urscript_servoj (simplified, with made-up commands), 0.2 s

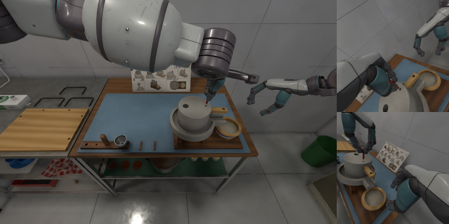R joints 105 85 -88 112 107 -40 -9, 633 -382 224, 0 29 -96, 87 48 14, 44, tips 21 26 153, 29 91 155, 6 90 154. L joints 130 19 -103 118 55 -70 87, 628 -164 295, 13 -2 -99, -92 38 -12, 2, tips 22 -43 153, 31 -65 154, 5 -66 153. Torso joints 472. Base. Head 0 46. Camera 201 0 633, 70 0 -72, 0 -100 0
right: servoj([1.8339, 1.4887, -1.5395, 1.9561, 1.8743, -0.6982, -0.1505])
right: rq_move(160)
right: set_thumb([0.021, 0.026, 0.153])
right: set_index([0.029, 0.091, 0.155])
right: set_middle([0.006, 0.090, 0.154])
left: servoj([2.2752, 0.3344, -1.7978, 2.0579, 0.9541, -1.2255, 1.5126])
left: rq_move(250)
left: set_thumb([0.022, -0.043, 0.153])
left: set_index([0.031, -0.065, 0.154])
left: set_middle([0.005, -0.066, 0.153])
set_torso([0.472])
set_base([0.000, 0.000, 0.0000])
set_head([0.0004, 0.8011])

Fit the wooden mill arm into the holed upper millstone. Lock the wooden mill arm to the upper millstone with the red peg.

right: set_thumb([0.021, 0.025, 0.153])
left: servoj([2.2720, 0.3375, -1.7970, 2.0569, 0.9548, -1.2207, 1.5118])
left: rq_move(254)
left: set_thumb([0.025, -0.061, 0.147])
left: set_index([0.029, -0.053, 0.149])
left: set_middle([0.006, -0.059, 0.150])
